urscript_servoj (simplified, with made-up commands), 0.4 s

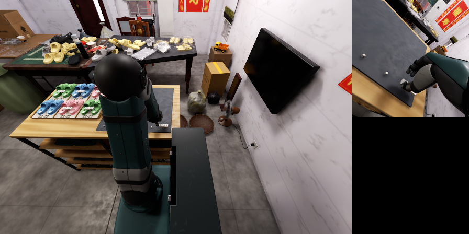R joints 92 18 140 -15 0, 59 -423 73, 0 0 -100, -3 -100 0, 29, tips 15 25 125, 21 69 126, 4 69 125. Torso joints 599. Base. Head -90 50. Camera -61 96 746, 0 -64 -77, -100 0 0
servoj([1.6068, 0.3063, 2.4437, -0.2589, -0.0064])
rq_move(178)
set_thumb([0.015, 0.025, 0.125])
set_index([0.021, 0.069, 0.126])
set_middle([0.004, 0.069, 0.125])
set_torso([0.599])
set_base([0.000, 0.000, 0.0000])
set_head([-1.5704, 0.8724])

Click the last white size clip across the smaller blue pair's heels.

servoj([1.6059, 0.3065, 2.4437, -0.2591, -0.0064])
rq_move(179)
set_thumb([0.015, 0.024, 0.125])
set_middle([0.004, 0.070, 0.125])
set_base([-0.022, 0.000, 0.0012])
